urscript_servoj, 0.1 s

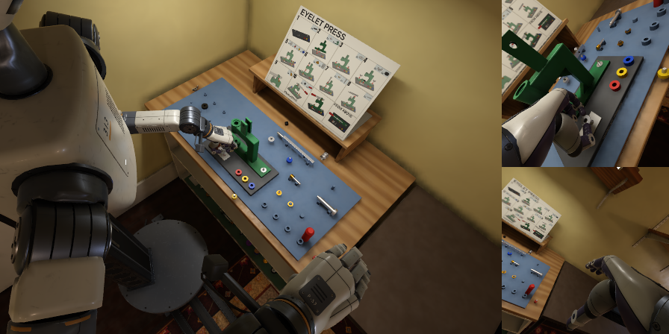R joints -38 69 63 134 86 -61 8, 419 -361 484, 32 12 -94, 88 32 35, 96, tips 15 -12 123, 21 106 124, 4 106 125, -13 107 122, -28 104 102. L joints -21 13 -9 115 3 -56 9, 384 204 51, 0 1 -100, -100 9 0, 8, tips 18 -30 106, 18 -61 108, 7 -45 64, -10 -42 58, -22 -41 52. Torso joints 831. Base. Camera 266 -403 961, 19 48 -86, 96 -29 5
servoj([-0.6587, 1.1967, 1.0925, 2.3425, 1.4985, -1.0676, 0.1417]) # right
rq_move(0) # right
set_thumb([0.015, -0.012, 0.123]) # right
set_index([0.021, 0.106, 0.124]) # right
set_middle([0.004, 0.106, 0.125]) # right
set_ring([-0.013, 0.107, 0.122]) # right
set_little([-0.028, 0.104, 0.102]) # right
servoj([-0.3690, 0.2201, -0.1485, 2.0122, 0.0465, -0.9747, 0.1620]) # left
rq_move(234) # left
set_thumb([0.018, -0.030, 0.106]) # left
set_index([0.018, -0.061, 0.108]) # left
set_middle([0.007, -0.045, 0.064]) # left
set_ring([-0.010, -0.042, 0.058]) # left
set_little([-0.022, -0.041, 0.052]) # left
set_torso([0.831])
set_base([0.000, 0.000, 0.0000])

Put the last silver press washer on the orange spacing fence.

servoj([-0.6586, 1.1968, 1.0927, 2.3429, 1.4985, -1.0677, 0.1425]) # right
servoj([-0.3706, 0.2195, -0.1474, 2.0009, 0.0510, -0.9542, 0.1611]) # left
rq_move(255) # left
set_thumb([0.017, -0.032, 0.105]) # left
set_index([0.019, -0.058, 0.106]) # left
set_little([-0.021, -0.041, 0.052]) # left
